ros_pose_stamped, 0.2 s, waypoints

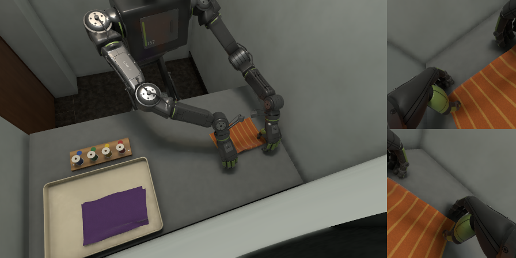R 634 68 801, 1 7 -100, 100 -5 0, 46, tips 15 16 124, 21 77 125, 4 78 125, -12 77 121, -27 80 109. L 657 263 798, -2 -7 -100, -98 19 1, 46, tips 15 -16 124, 21 -77 125, 4 -77 125, -13 -78 121, -27 -80 109. Base. Camera 784 -299 1703, -35 30 -89, 50 86 9
right_pose: {position: {x: 0.6343, y: 0.0677, z: 0.8009}, orientation: {x: -0.723, y: -0.690, z: -0.026, w: 0.022}}
right_gripper: {position: 0.0461}
right_thumb: {thumb_x: 0.0147, thumb_y: 0.0163, thumb_z: 0.1245}
right_index: {index_x: 0.0210, index_y: 0.0771, index_z: 0.1255}
right_middle: {middle_x: 0.0035, middle_y: 0.0777, middle_z: 0.1250}
right_ring: {ring_x: -0.0122, ring_y: 0.0774, ring_z: 0.1215}
right_little: {little_x: -0.0275, little_y: 0.0797, little_z: 0.1094}
left_pose: {position: {x: 0.6569, y: 0.2632, z: 0.7985}, orientation: {x: 0.635, y: -0.772, z: 0.021, w: 0.030}}
left_gripper: {position: 0.0458}
left_thumb: {thumb_x: 0.0150, thumb_y: -0.0165, thumb_z: 0.1245}
left_index: {index_x: 0.0212, index_y: -0.0771, index_z: 0.1255}
left_middle: {middle_x: 0.0041, middle_y: -0.0773, middle_z: 0.1254}
left_ring: {ring_x: -0.0127, ring_y: -0.0777, ring_z: 0.1214}
left_little: {little_x: -0.0274, little_y: -0.0802, little_z: 0.1087}
base: {forward: 0.0000, left: 0.0000, turn_left: 0.000}

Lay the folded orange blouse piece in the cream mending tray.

right_pose: {position: {x: 0.6350, y: 0.0678, z: 0.7946}, orientation: {x: -0.723, y: -0.690, z: -0.026, w: 0.023}}
right_gripper: {position: 0.0464}
right_thumb: {thumb_x: 0.0149, thumb_y: 0.0166, thumb_z: 0.1245}
right_index: {index_x: 0.0209, index_y: 0.0772, index_z: 0.1255}
right_middle: {middle_x: 0.0036, middle_y: 0.0778, middle_z: 0.1250}
right_ring: {ring_x: -0.0122, ring_y: 0.0776, ring_z: 0.1215}
right_little: {little_x: -0.0274, little_y: 0.0799, little_z: 0.1094}
left_pose: {position: {x: 0.6571, y: 0.2622, z: 0.7920}, orientation: {x: 0.635, y: -0.772, z: 0.021, w: 0.030}}
left_gripper: {position: 0.0460}
left_thumb: {thumb_x: 0.0152, thumb_y: -0.0162, thumb_z: 0.1245}
left_index: {index_x: 0.0212, index_y: -0.0772, index_z: 0.1254}
left_middle: {middle_x: 0.0041, middle_y: -0.0774, middle_z: 0.1253}
left_ring: {ring_x: -0.0126, ring_y: -0.0779, ring_z: 0.1214}
left_little: {little_x: -0.0273, little_y: -0.0803, little_z: 0.1087}
